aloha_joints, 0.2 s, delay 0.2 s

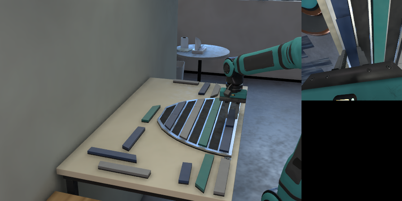R joints 45 -17 129 0 68 37, 340 -277 835, 0 -1 -100, 99 14 0, 32. Camera 70 1096 1449, 41 -84 -37, -90 -44 -1
[0.778, -0.304, 2.255, -0.007, 1.186, 0.651, 0.29]

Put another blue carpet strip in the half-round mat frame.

[0.778, -0.300, 2.269, -0.007, 1.168, 0.652, 0.00]
